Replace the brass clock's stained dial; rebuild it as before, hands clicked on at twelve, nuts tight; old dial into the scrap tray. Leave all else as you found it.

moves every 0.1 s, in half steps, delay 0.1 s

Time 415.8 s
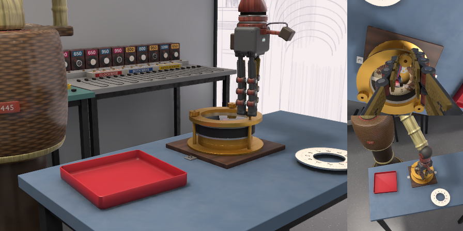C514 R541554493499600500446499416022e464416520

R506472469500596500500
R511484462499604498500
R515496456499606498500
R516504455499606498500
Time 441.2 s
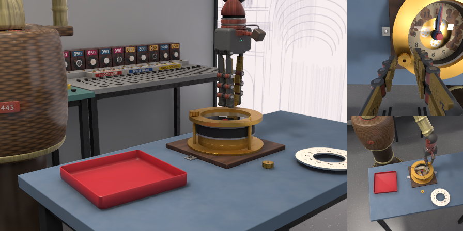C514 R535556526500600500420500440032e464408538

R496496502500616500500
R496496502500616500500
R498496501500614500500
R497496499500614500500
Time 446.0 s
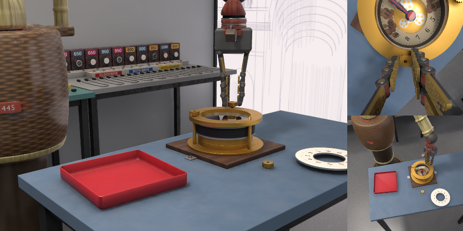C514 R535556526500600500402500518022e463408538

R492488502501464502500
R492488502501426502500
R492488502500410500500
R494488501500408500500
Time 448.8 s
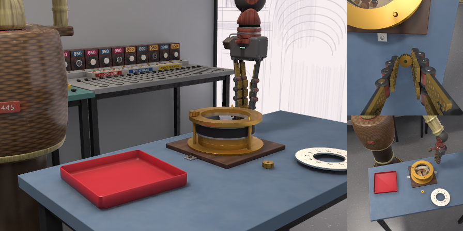C514 R547564542499600500437499578022e471420547

R499546503501590497500
R496540502501578497500
R496530502500548500500
R498520501500518500500
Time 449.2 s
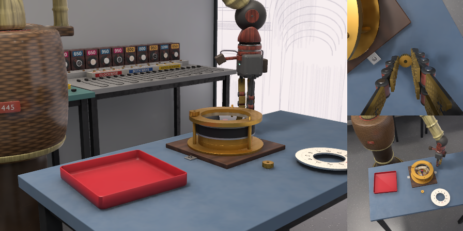C514 R548575543500600500498500600022e474428547

R498510501
R496506500
hold
hold
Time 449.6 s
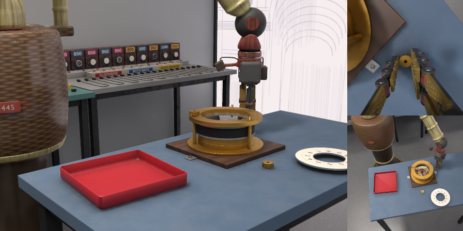C514 R548578543500600500506500600022e475431547

hold
R498496501
hold
hold
R496496502500500500512
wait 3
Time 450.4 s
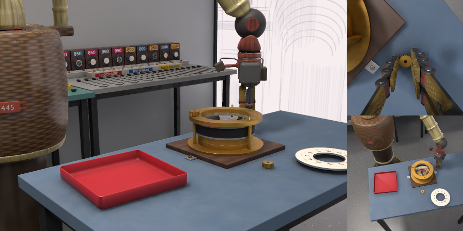C514 R548579543500600500506500600022e475431547

hold
hold
hold
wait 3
R497490499
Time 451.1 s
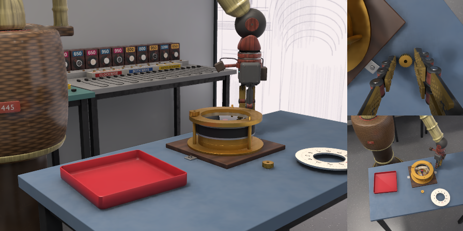C514 R548579543500600500506500600034e475431547

R497484499
R498478501
R496474502500506500503
R496454500499534498500
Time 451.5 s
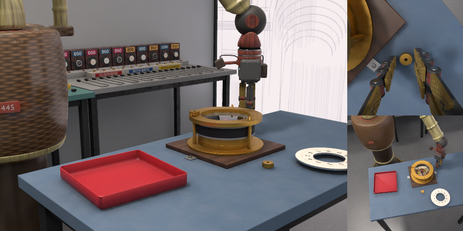C514 R548576543500600501506499600034e475430547

R495436498500566500500
R491418496500590500500
R485414490500602500500
R480416484500606500500
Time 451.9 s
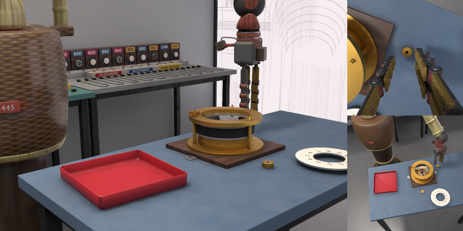C514 R547565542500600500546500589037e471420547

R472428479501606502500
R461450466501606502500
R450472454501606502500
R440488444501606502500
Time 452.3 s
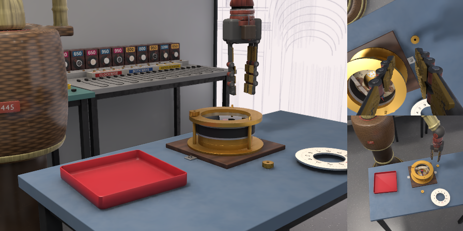C514 R542550537501600500595499531038e464408544

R435494439500606500500
R433496439498606501500
R432496441498606501500
R436496441500606500500
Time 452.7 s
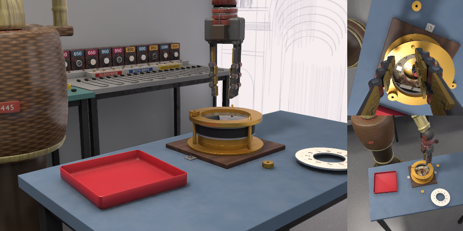C514 R528549523500600500585500447037e458402537

R435498439500606500500
R435496439501606502500
R440496444499602503500
R452500458498582501500
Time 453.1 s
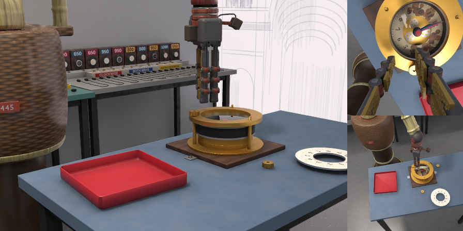C514 R514549510500600501522501403037e452397530

R467502472498556501500
R482500487498528501500
hold
hold
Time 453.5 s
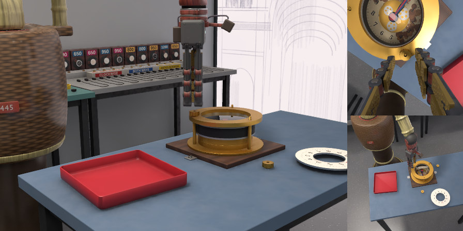C514 R509550505500600500488500401037e449396526

R498496501500500500500
hold
hold
R496506500
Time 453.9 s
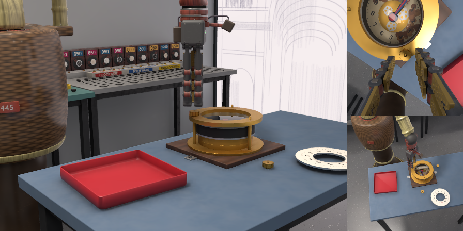C514 R509550505499600500487500401037e449396526

R498518501
R498524501
R500520500499500498477
R496516500
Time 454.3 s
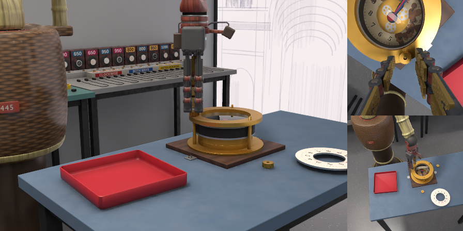C514 R509554504499600500487500401037e451398525

R496510500
Re521508493
R498498501
hold
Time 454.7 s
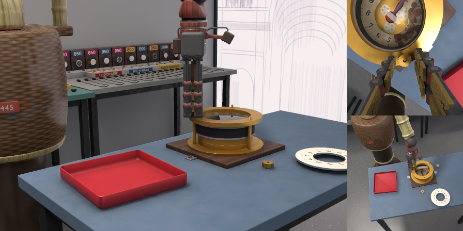C514 R509557504500600500487500401032e452400525

hold
R497496499500500500500
hold
hold
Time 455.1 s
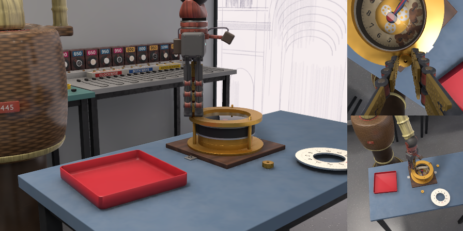C514 R509557505500600500487500401023e452400525

R497496499500450500500
R497496499500400500500
R497496499500378500500
R497496499500376500500
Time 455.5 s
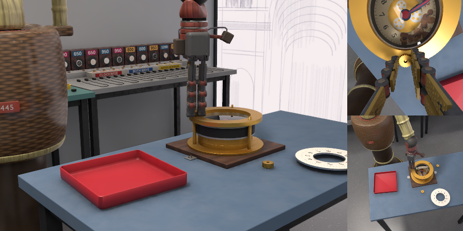C514 R509557504500600500532500405022e452400524

R497496499500376500500
R496496502500376500500
R496496502500376500500
R496496502500378500500
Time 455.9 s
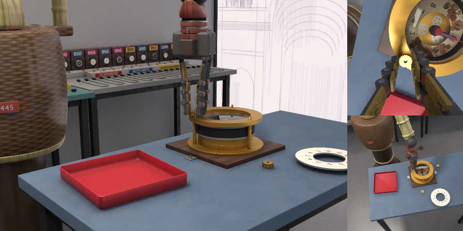C514 R509557504500600500594500467022e452400524

R496496502500378500500
R496496502500378500500
R496496502500378500500
R495496503500378500500
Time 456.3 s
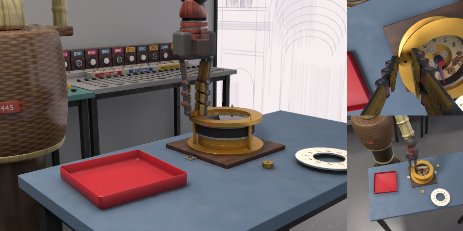C514 R509557504500600500585500552022e452400525

R495496503500376500500
R495496503500376500500
R495496503500378500500
R495496503500378500500
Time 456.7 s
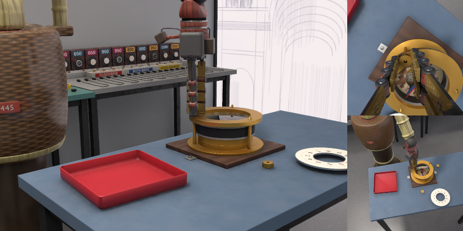C514 R509557504501600500512500599022e452400525

R494496501498378501500
R494496501498378501500
R494496501498378501500
R494496501498376501500
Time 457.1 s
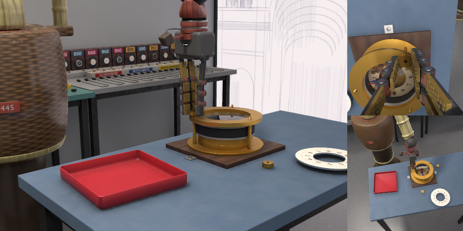C514 R509557504501600500439500579022e452400524

R494496501498376501500
R494494501498378501500
R494494501498378501500
R493494499500378500500
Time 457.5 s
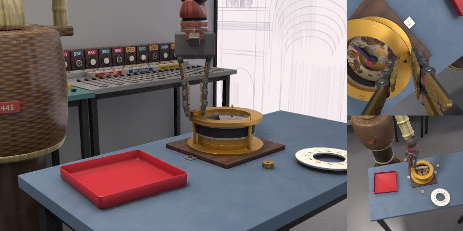C514 R509557505500600500401500490022e452400525

R493494499500378500500
R495494498498384501510
R495494498498424501500
R495494498498470501500
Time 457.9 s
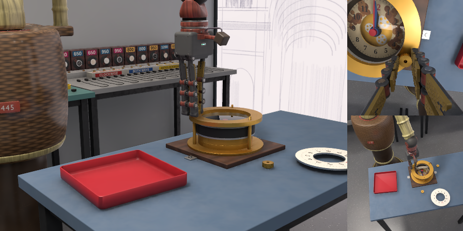C514 R509557505500600500441500419022e452400525

R495496498500494500500
R496496500
hold
hold
